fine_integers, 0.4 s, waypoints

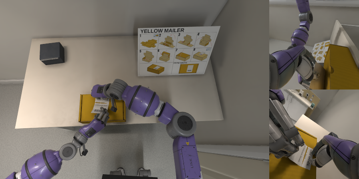R 569 129 899, 7 -1 -100, 26 96 1, 16, tips 16 31 125, 21 62 126, 4 63 126, -12 63 121. L 478 120 929, 84 -18 -51, -13 85 -51, 28, tips 14 -22 124, 21 -66 125, 4 -64 125, -12 -62 121. Base. Camera 328 -25 1721, 32 -3 -95, -5 -100 1
56895,12917,89883,4085,30441,-20,1630,1575,3114,12450,2059,6194,12562,434,6292,12574,-1236,6260,12148,47759,12009,92934,-4560,21030,-4969,2762,1433,-2206,12360,2102,-6560,12486,402,-6376,12492,-1223,-6165,12122,0,0,0

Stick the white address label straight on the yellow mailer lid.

56910,12768,89274,4081,30452,-146,1826,1495,3038,12453,2120,6491,12560,437,6283,12574,-1237,6257,12151,47807,12015,92897,-4560,21040,-4973,2045,1498,-2833,12393,2131,-6464,12577,368,-6398,12483,-1209,-6471,12179,13,0,-1
